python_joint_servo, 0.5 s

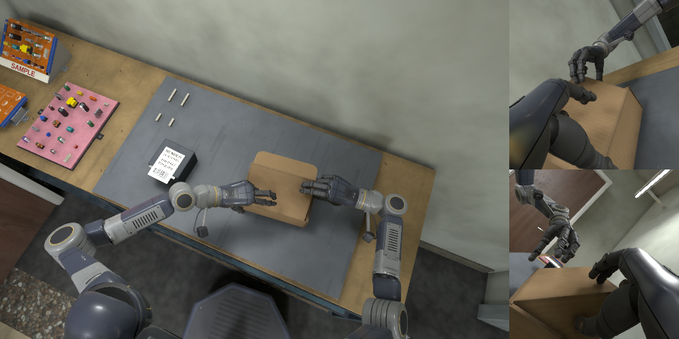R joints 34 51 -54 46 129 -89 -104, 543 -94 1007, 6 80 -60, -11 60 79, 56, tips 15 11 125, 23 82 125, 7 83 126, -10 40 66, -22 39 60. L joints 65 59 -101 104 103 -29 -47, 455 47 992, 18 -49 -86, -43 75 -51, 96, tips 15 10 124, 24 -100 126, 6 -104 125, -10 -40 66, -21 -39 60. Torso joints 644. Base. Camera 194 -28 1949, 36 12 -93, 32 -95 0
right.servo_j([0.594, 0.882, -0.947, 0.801, 2.253, -1.557, -1.810])
right.gripper.move(0.056)
right.move_thumb(0.015, 0.011, 0.125)
right.move_index(0.023, 0.082, 0.125)
right.move_middle(0.007, 0.083, 0.126)
right.move_ring(-0.010, 0.040, 0.066)
right.move_little(-0.022, 0.039, 0.060)
left.servo_j([1.141, 1.026, -1.769, 1.809, 1.802, -0.512, -0.813])
left.gripper.move(0.096)
left.move_thumb(0.015, 0.010, 0.124)
left.move_index(0.024, -0.100, 0.126)
left.move_middle(0.006, -0.104, 0.125)
left.move_ring(-0.010, -0.040, 0.066)
left.move_little(-0.021, -0.039, 0.060)
torso.move(0.644)
base.move(0.000, 0.000, 0.000)

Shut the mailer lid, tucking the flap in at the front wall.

right.servo_j([0.594, 0.882, -0.948, 0.801, 2.252, -1.555, -1.809])
right.gripper.move(0.054)
right.move_thumb(0.016, 0.012, 0.124)
right.move_middle(0.006, 0.081, 0.125)
right.move_little(-0.021, 0.039, 0.060)
left.servo_j([1.035, 0.895, -1.730, 1.702, 1.799, -0.480, -0.930])
left.move_thumb(0.015, 0.011, 0.123)
left.move_index(0.024, -0.105, 0.124)
left.move_middle(0.006, -0.104, 0.126)
left.move_little(-0.022, -0.039, 0.059)
